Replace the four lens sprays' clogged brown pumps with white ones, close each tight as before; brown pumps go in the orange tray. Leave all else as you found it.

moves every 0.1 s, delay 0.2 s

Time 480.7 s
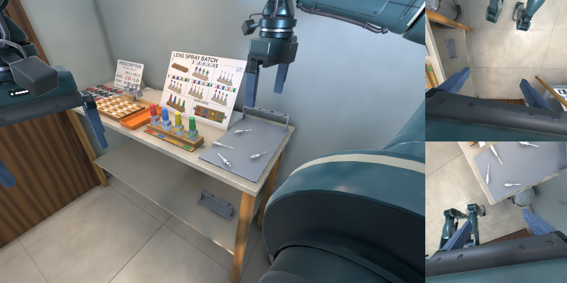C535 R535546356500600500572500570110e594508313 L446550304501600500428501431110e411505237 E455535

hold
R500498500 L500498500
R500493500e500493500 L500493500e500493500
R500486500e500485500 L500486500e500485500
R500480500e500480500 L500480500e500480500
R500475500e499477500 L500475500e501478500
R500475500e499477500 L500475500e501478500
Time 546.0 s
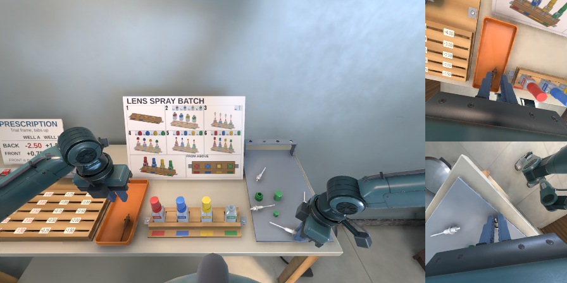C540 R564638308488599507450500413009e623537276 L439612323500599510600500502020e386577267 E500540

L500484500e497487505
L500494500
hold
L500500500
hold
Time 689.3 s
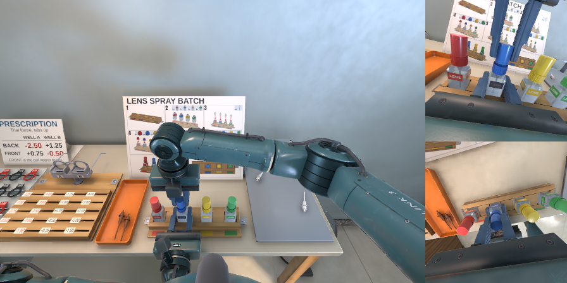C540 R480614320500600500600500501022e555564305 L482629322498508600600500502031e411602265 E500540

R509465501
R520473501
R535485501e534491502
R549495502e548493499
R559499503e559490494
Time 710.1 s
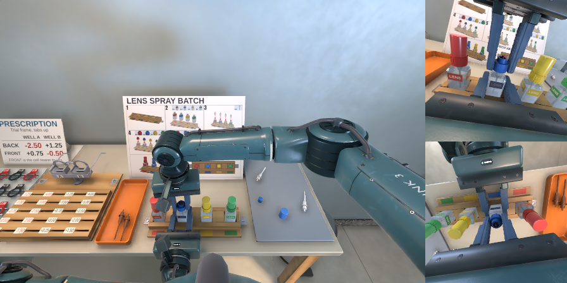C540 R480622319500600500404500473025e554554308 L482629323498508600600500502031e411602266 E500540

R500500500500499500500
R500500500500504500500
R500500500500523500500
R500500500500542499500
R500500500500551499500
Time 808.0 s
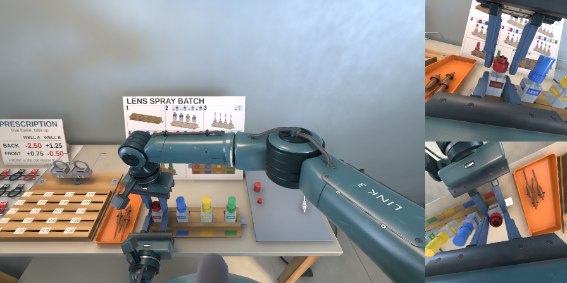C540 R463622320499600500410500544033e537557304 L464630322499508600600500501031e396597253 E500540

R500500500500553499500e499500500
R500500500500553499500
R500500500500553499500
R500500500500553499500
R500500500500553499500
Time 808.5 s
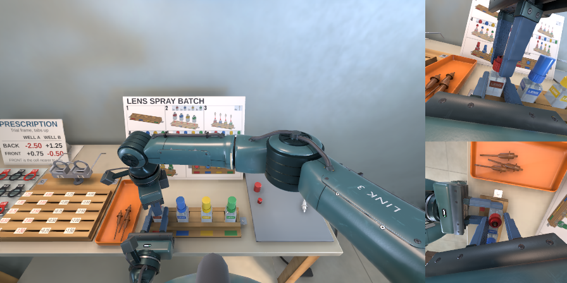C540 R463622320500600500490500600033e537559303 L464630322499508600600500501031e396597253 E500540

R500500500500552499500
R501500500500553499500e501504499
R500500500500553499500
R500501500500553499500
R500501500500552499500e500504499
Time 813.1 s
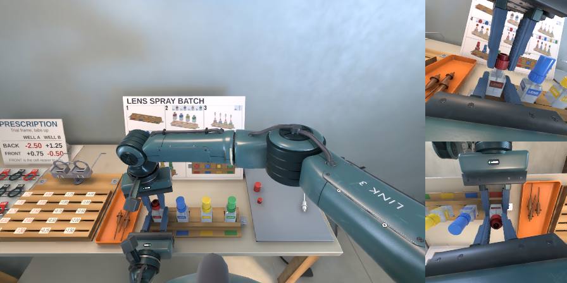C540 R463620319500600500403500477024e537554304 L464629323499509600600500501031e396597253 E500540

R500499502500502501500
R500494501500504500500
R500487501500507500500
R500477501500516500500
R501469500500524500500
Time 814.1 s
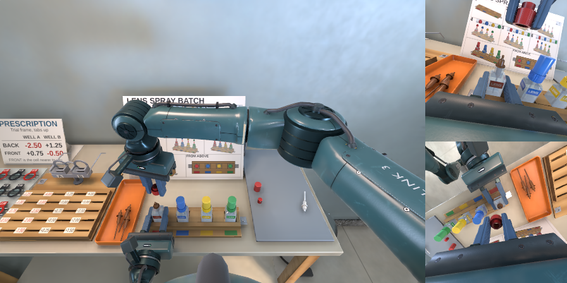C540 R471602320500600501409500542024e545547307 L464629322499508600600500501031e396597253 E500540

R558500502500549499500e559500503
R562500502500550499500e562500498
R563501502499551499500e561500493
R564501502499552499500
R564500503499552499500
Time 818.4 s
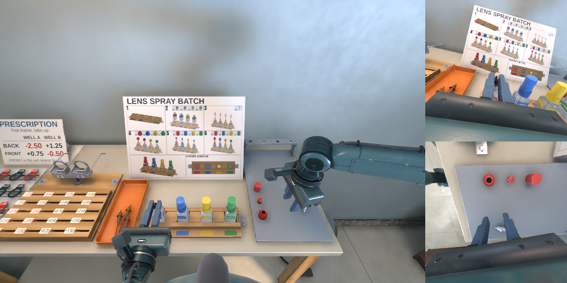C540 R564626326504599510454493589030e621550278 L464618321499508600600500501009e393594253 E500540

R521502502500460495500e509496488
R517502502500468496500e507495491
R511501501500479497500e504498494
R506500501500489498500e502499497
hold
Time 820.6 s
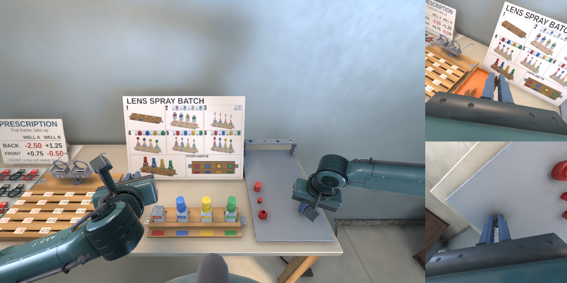C540 R574638327505599513407500536009e624551275 L449598328470558576593500537009e397591265 E500540

L478524510468511488500e488487497
L483529507470517491500e493491500
L486534505472520493500e497494504
L491537502477518495500
L496537500483514498500
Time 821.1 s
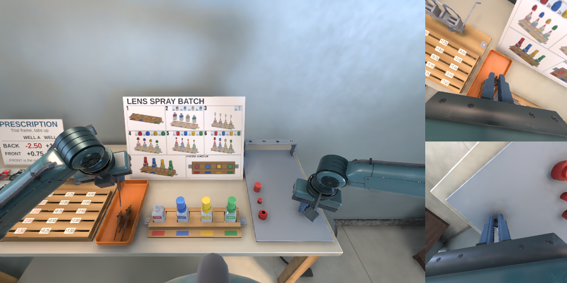C540 R574638327505599513407500536009e624551275 L434615335495597526599501516009e391585266 E500540

L498531499491509500500
L499521500
L500511500
hold
hold
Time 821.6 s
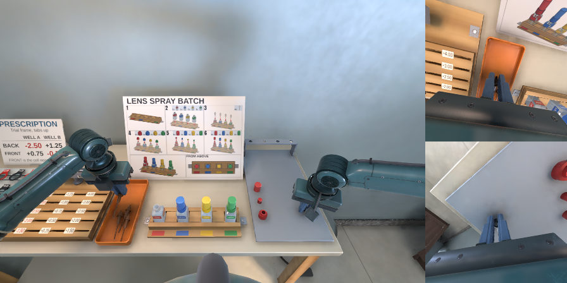C540 R574638327505599513407500536009e624551275 L433629335500600510600500501009e393587267 E500540

R500493500 L500505500
R500483500 L500510500
R500468500 L500515499
R499455500501502501500 L500518500
R499445501505510505500 L500516500
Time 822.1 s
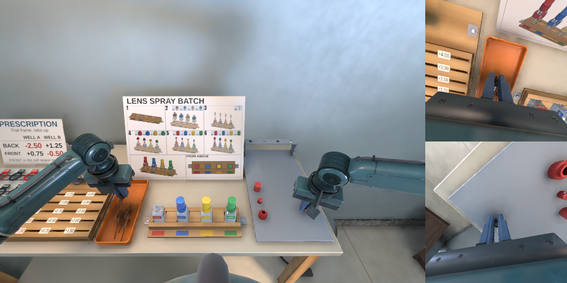C540 R574630327505599513407500536009e625548273 L433633334500600510600500502009e394588266 E500540

R497439502510520509500e515481476 L500512500500500500511
R490440502512526512500e512484478
R480447501512528515500e507490485 L500502500
R471461501512529517500e504495493
R463476500512529519500e498497503 L500499500
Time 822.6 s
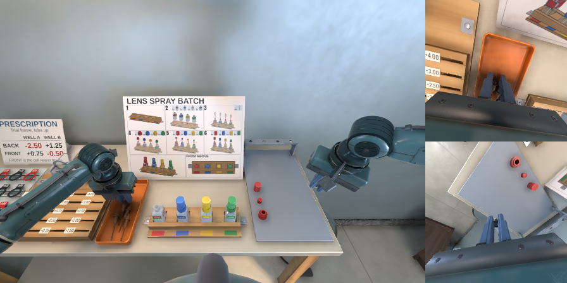C540 R570599327495595531428475565009e631540263 L433639335500600510600500502020e394589265 E500540

R452488500511528521500e493502516 L500494500
R443494499510527522500 L499487500
R437497497509526524500 L499476500
R436498497509526526500 L497466498500500500540
R436498497508524527500 L488459494
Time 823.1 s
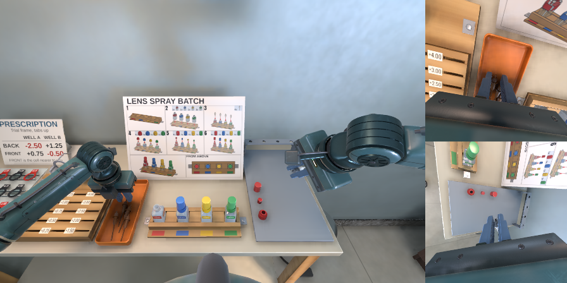C540 R546592327483583553480444580009e625543274 L433634334500599510600500502020e393587266 E500540

R435498498507523528500 L478458490e479475495
R433498497506522530500 L469463486e473471487
R434497497506520531500 L464470482
R434497497506518532500 L465474483
R435497496505516533500e436544509 L470479486499500500500
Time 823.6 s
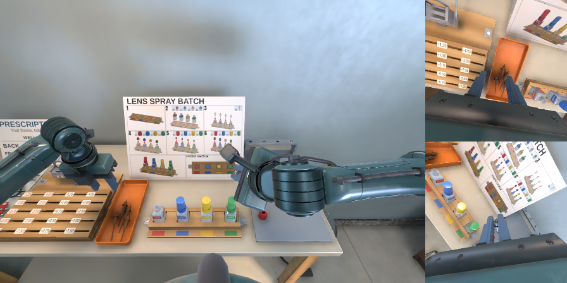C540 R509590325471561573546442567009e597562297 L422613330500599511600500501053e381574260 E500540

R435498496504514534500e437540500 L478485490
R437498497504512533500e441537492 L487491494
R447499497503510531500e453532487 L495497497
R459503497503507527500e466525485 L499499499
R472514498502504516500e479518487
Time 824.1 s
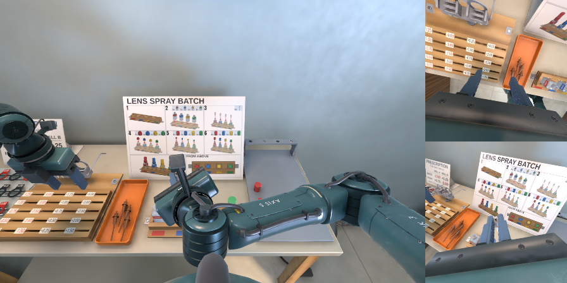C540 R471588322462531587589487543009e564584296 L409604324500600510600500502060e376567253 E500540

R483524499501501505500e489512491
R492525500e497508494
R498520501e502506496
R501511501e503503498
R501504500
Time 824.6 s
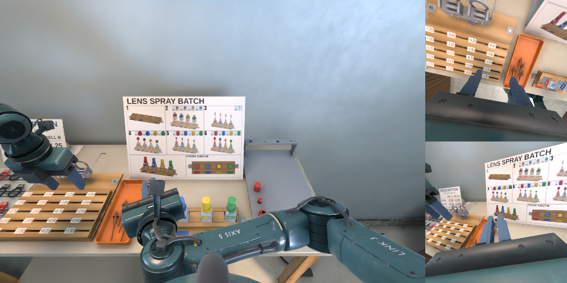C540 R462598321461524589592500540009e557591291 L409604324500600510600500502060e376566253 E500540

hold
hold
hold
R499506499
R497513498
R498520499
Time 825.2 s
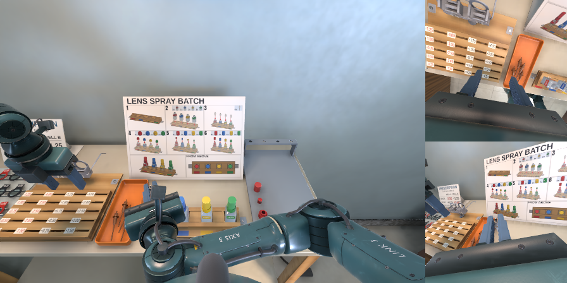C540 R462599321461524589592499540009e557592290 L409604324500600510600500502060e376566253 E500540

R500525500e502506495
R501524500e503505496
R500518500e502504496
R500515499499500500500e501504496
R500514499e501503497
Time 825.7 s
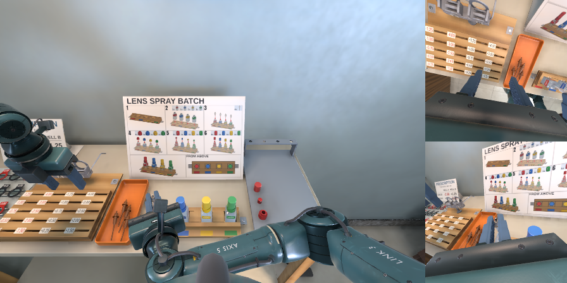C540 R461610321461524589591499540009e557595288 L409604324500600510600500502060e376566253 E500540

R500512500
R500509501
R500506500
hold
hold
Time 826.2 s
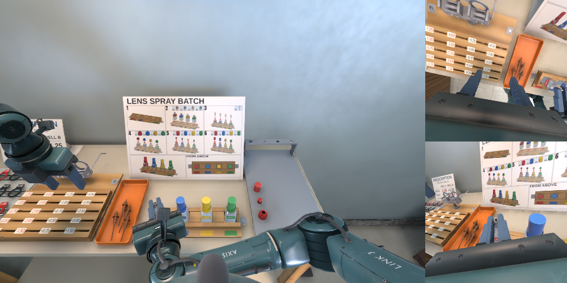C540 R461616321461524589591500540009e557596286 L409604324500600510600500502060e376566253 E500540

hold
R500500500500500500500
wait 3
R500500500500500500514
hold
hold
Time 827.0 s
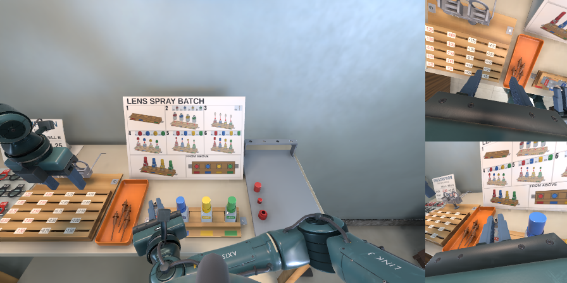C540 R461616321461524589591500540019e557596286 L409604324500600510600500502060e376567253 E500540

hold
R500498500
R500492500
R500483500498500500500
R500470500494500499500
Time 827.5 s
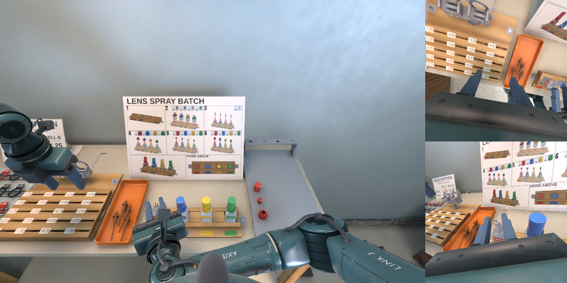C540 R461614321461524589591500540023e557596286 L409604324500600510600500502060e376566253 E500540

R503463500491500498514e499487512
R510467500489501498500e503486512
R522477501486502498500e513490509
R537490502482502498500e527494504
R550499503480503497500e539496501
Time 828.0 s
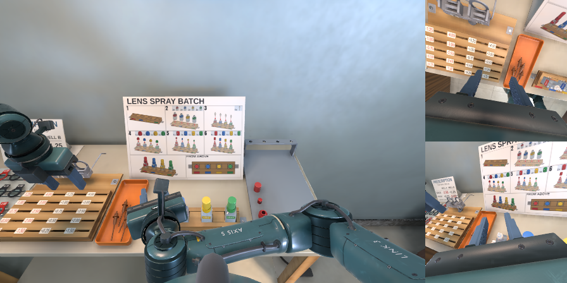C540 R469599321463544582592506538037e560591291 L409604324500600510600500502060e376566253 E500540

R560502504479504496500e547495497
R564503504479504496500e550492494
R564504503479505496500e550489492
R566504503479506495500
R565503503479506495500
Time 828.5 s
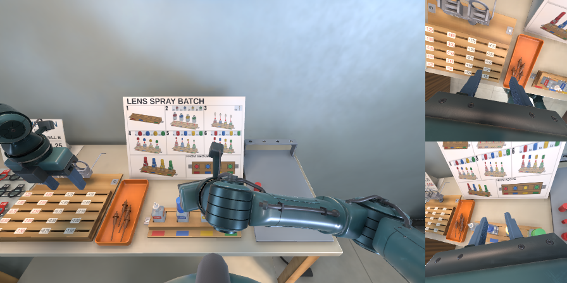C540 R502600323473575560595512528037e585587289 L409604324500600510600500502060e375566253 E500540

R563506503477506494500
R561511502474507492500
R554520500474508491500
R542533500477508492500
R529543499481507493500
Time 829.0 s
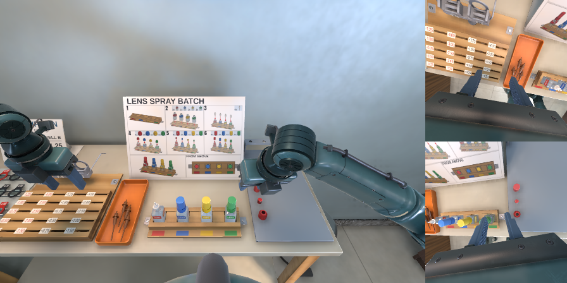C540 R534607324490597522599508511037e605580282 L409604324500600510600500502060e375566253 E500540

R517546498484506493500
R507540498488504495500
R502529499493502497500
R501517499e498502500
R500507500 L500500500
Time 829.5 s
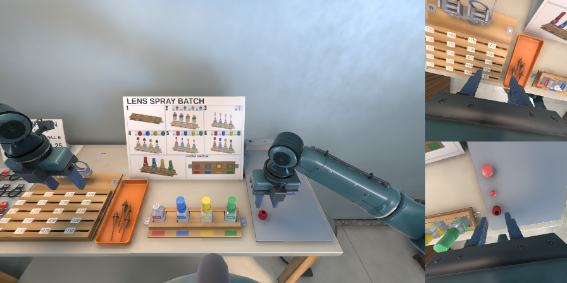C540 R541628323500600499600500502037e603584280 L409604324500600510600500502060e376566253 E500540

hold
hold
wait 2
R500504500
R499510500
R499518500
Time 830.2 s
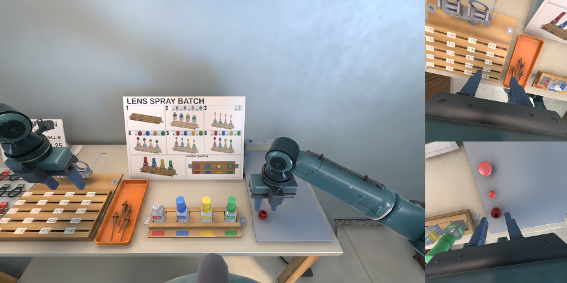C540 R541629323500600500600500502037e603584280 L409604324500600510600500502060e376567253 E500540

R500522500
R500518499
R500512499
R500506500
hold
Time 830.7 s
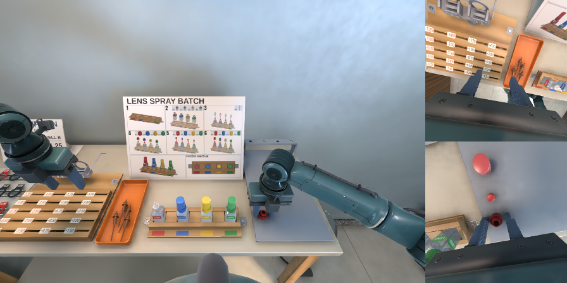C540 R541638323500600500600500502037e602587278 L409604324500600510600500502060e376567253 E500540

hold
R500500500500501500478
hold
hold
hold
hold
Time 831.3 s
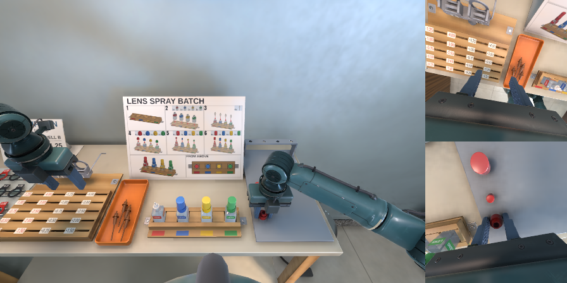C540 R541639323500600500600500501024e602587278 L409604324500600510600500502060e376567253 E500540

hold
R500493500
R500484500500499500500
R500471501500496500500
R499460500500490500500
R497452500500474500500e503475517
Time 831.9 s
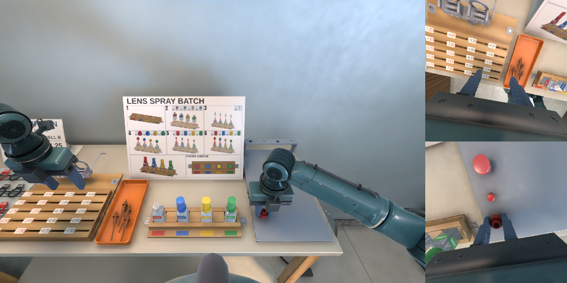C540 R541634323500600500600500503024e603585279 L409604324500600510600500502060e376566253 E500540

R493449500500458500500e504461524
R484454500499452500500e498457528
R474462499499450500500e489458529
R467476498499450501500e480471525
R461486499500448501500e472485522
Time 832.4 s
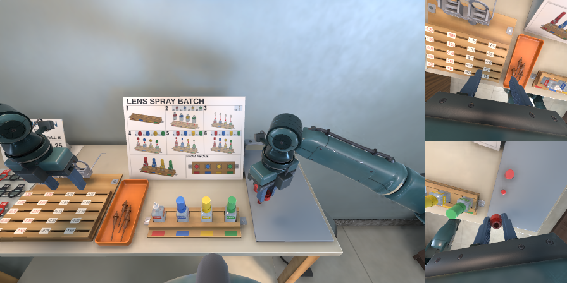C540 R535609323500600500577500564024e602566292 L409604324500600510600500502060e375567253 E500540

R452494499500447501500e462493522
R444498498500447501500
R439500498500446501500
R438500498500446501500
R439500498500447501500
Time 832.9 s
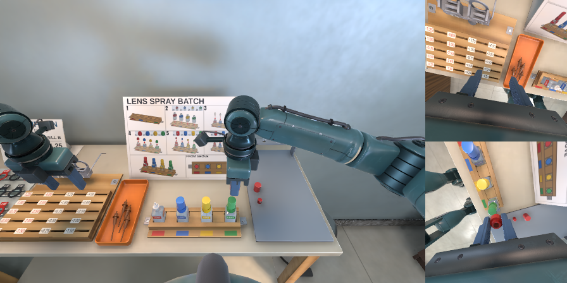C540 R509603322500600499487501599024e579560304 L409604324500600510600500502060e376567253 E500540

R440500498501448502500
R440500498501448502500
R443500498500450502500
R456503498500456502500
R470507500501463502500e472494495
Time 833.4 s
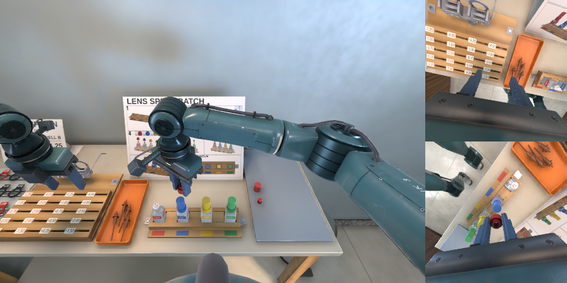C540 R473603320501600499406501533024e547556306 L409604324500600510600500502060e376567253 E500540

R481516501501469501500
R489523500500474501500
R494521499500481501500
R498514500500488501500
R501507500500494500500
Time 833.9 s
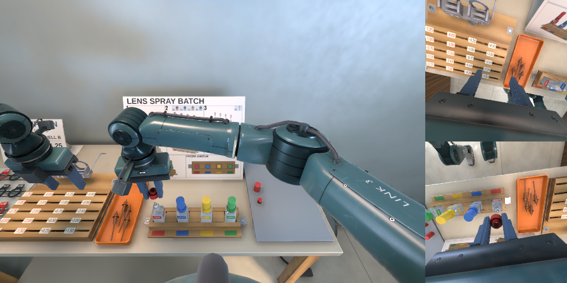C540 R463611320500600500402500480024e537557304 L409604324500600510600500502060e376567253 E500540

hold
R500500500
hold
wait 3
R500503499
R499508498
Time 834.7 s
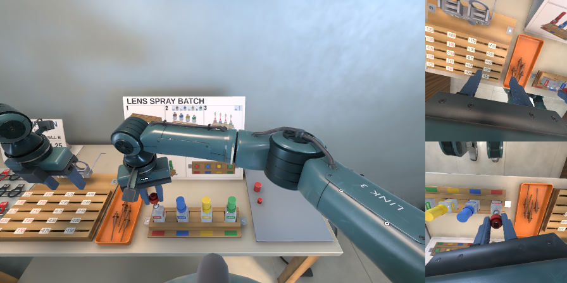C540 R463613320500600500404500473024e537557304 L409604324500600510600500502060e376567253 E500540

R499512498
R500514498
R500512499
R500508500
hold
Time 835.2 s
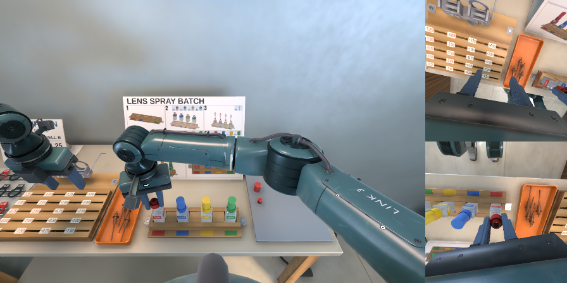C540 R462620319500600500404500473024e537561303 L409604324500600510600500502060e376567253 E500540

R500501500500500500514
hold
hold
hold
hold
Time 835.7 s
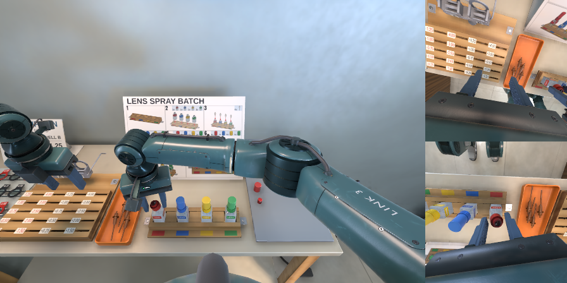C540 R462620319500600500404500473038e537561303 L409604324500600510600500502060e376567253 E500540

R500503500
R500505500
hold
R500501500
hold
hold
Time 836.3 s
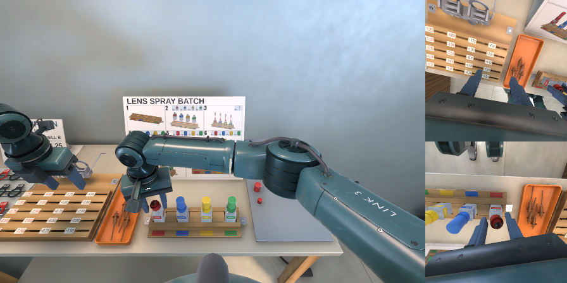C540 R462621319500600500404500473038e537562302 L409604324500600510600500502060e376567253 E500540

hold
R500499500503500495500
R500498500506500490500
R499497501507500488500
R500497501506500489500
R500498501504500493500
hold
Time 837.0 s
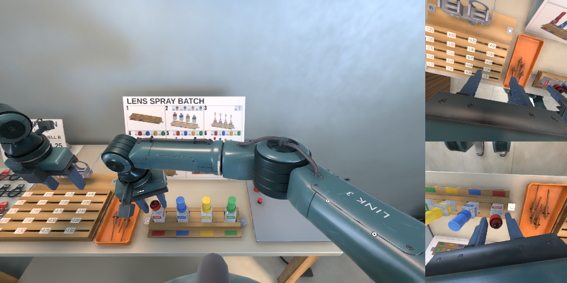C540 R462620319516598509405518474038e528558300 L409604324500600510600500502060e376567253 E500540

R500500500500500500500
R500500500500500500478
R500500500
hold
hold
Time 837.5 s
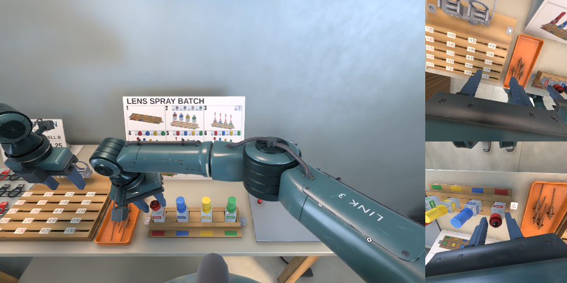C540 R462620319519598511406521474030e526558299 L409604324500600510600500502060e376567253 E500540

hold
hold
hold
R501499500
R501499500499500501500
R501499501497500504500
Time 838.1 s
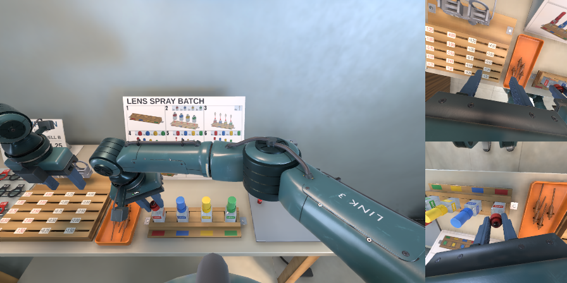C540 R463620319518598511406521474024e527558299 L409604324500600510600500502060e376567253 E500540

R500500501496500508500
R500500500495500509500
R501500499495500509500
R501501500496500507500
R500502501497500506500
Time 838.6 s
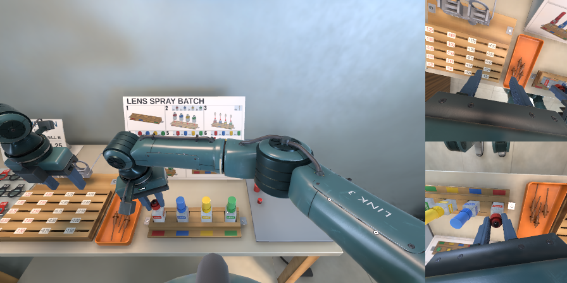C540 R463620319506600503404506473024e534560302 L409604324500600510600500502060e376567253 E500540

R499503500
R499503499499500501500
hold
hold
R500501500500522500500e501500500
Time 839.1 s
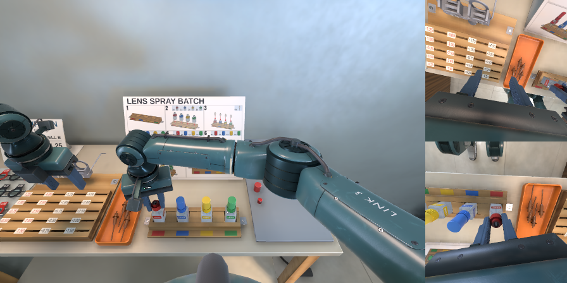C540 R463621319500600500404500473024e537562302 L409604324500600510600500502060e376566253 E500540

R500501500500544499500
R500501500499551499500
R500501499499550499500
R500501499500550499500
R500501499500551499500e500504499
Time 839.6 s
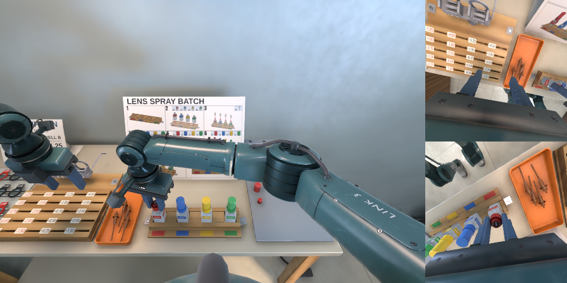C540 R463621319500600500410500543024e537564302 L409604324500600510600500502060e376567253 E500540

R500501499499552499500
R500501500499551499500
R500501500499550499500
R500501499500551499500
R500501499500551499500
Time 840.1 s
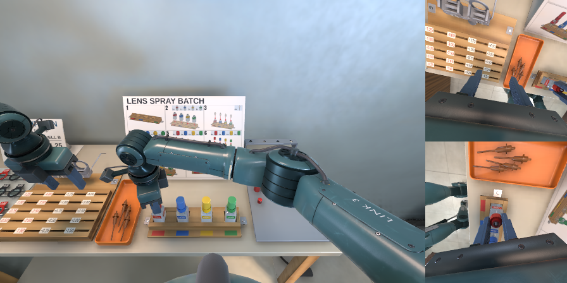C540 R463621319500600500495500600024e536567301 L409604324500600510600500502060e376566253 E500540

R500501500500551500500
R500501500499551500500e500506497
R500501500499551499500
R500501500500551499500
R500501500500551499500
